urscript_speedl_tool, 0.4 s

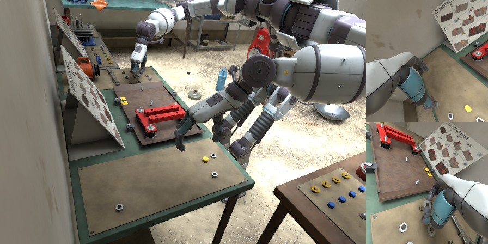R -184 563 1225, 0 100 1, -35 1 -94, 11, tips 24 35 133, 26 78 136, 9 54 86. L 100 433 538, 0 100 0, 93 0 36, 97, tips 22 0 153, 33 -117 155, 9 -116 155. Base. Camera 608, 7 57 82, 99 -12 0

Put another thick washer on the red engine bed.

speedl(in_tool([0.078, 0.055, -0.105, 0.00, -0.01, 0.04]), a=5) # right
rq_move(238) # right
set_thumb([0.000, 0.000, 0.000]) # right
set_index([0.000, 0.000, 0.000]) # right
set_middle([0.000, 0.000, 0.000]) # right
speedl(in_tool([0.000, 0.000, 0.000, 0.00, 0.00, 0.00]), a=5) # left
rq_move(48) # left
set_thumb([0.000, 0.000, 0.000]) # left
set_index([0.000, 0.000, 0.000]) # left
set_middle([0.000, 0.000, 0.000]) # left
set_base([0.000, 0.000, 0.000])
